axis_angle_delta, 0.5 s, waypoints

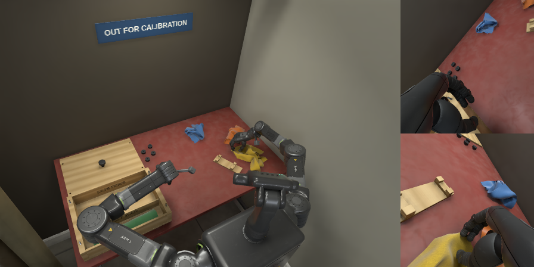R 578 -440 875, 1 2 -100, 67 74 2, 22, tips 15 28 125, 24 66 126, 6 65 126, -10 40 66, -21 39 60. L 460 69 1023, 0 0 -100, -94 34 0, 22, tips 15 -28 124, 24 -66 125, 7 -66 125, -10 -41 66, -21 -40 59. Base. Camera -194 369 2026, 60 -40 -69, -49 -87 9

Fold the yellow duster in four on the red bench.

right position: -0.1 0.0 -0.7; rotation: -0.78 -0.62 0.00 0.4; gripper: 2.2; thumb: 0.0 0.0 -0.1; index: 0.0 0.0 0.0; middle: 0.0 0.0 0.0; ring: 0.0 0.0 0.0; little: 0.0 0.0 0.1
left position: 0.0 0.0 0.0; gripper: 2.2; index: 0.0 0.0 0.0; middle: 0.0 0.0 0.0; ring: 0.0 0.0 -0.1; little: -0.1 0.0 -0.1
